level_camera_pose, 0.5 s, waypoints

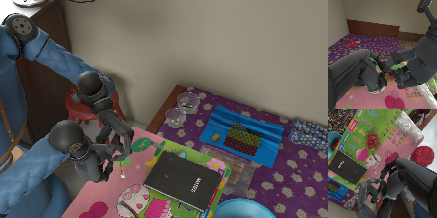R -116 794 575, 40 54 74, -22 84 -50, 0, tips 17 38 107, 25 55 109, 6 44 74, -13 40 66. L -107 801 577, -13 72 -68, -97 4 23, 0, tips 17 -33 107, 25 -56 109, 6 -44 67, -13 -41 60. Camera 1254, 3 72 69, 100 -4 0
R471699394540554574478584450000t500500500i500500500m500500500r500500500 L473700394487572432403504523000t500500500i500500500m500500500r500500500

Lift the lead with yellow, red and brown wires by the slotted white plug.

Rt501507496i499493496m500500494r500500494 Lt501497499i500503499
